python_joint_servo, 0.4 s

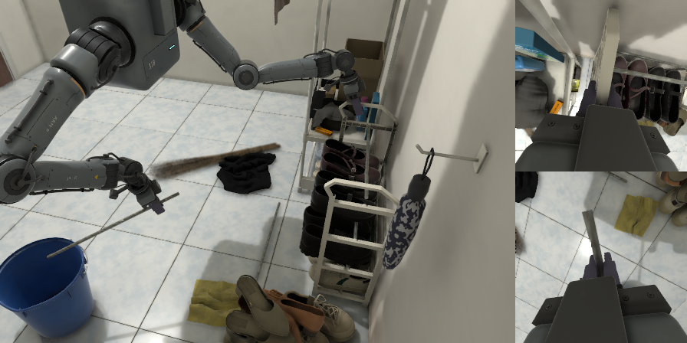R joints -25 70 -61 133 9 -43 38, 102 -212 417, 19 26 -95, 60 -79 -10, 14. L joints 39 0 21 66 -3 -80 -15, 707 348 567, 43 -9 -90, 0 -100 10, 21. Torso joints 108. Base. Camera 634 -979 1309, -19 74 -64, 97 25 1
right.servo_j([-0.436, 1.230, -1.073, 2.320, 0.152, -0.757, 0.662])
right.gripper.move(0.014)
left.servo_j([0.673, 0.003, 0.362, 1.157, -0.046, -1.397, -0.270])
left.gripper.move(0.021)
torso.move(0.108)
base.move(0.000, 0.000, 0.000)

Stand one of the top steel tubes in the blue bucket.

right.servo_j([-0.447, 1.239, -1.083, 2.316, 0.159, -0.754, 0.635])
right.gripper.move(0.000)
left.servo_j([0.675, 0.001, 0.387, 1.146, -0.054, -1.404, -0.278])
left.gripper.move(0.000)
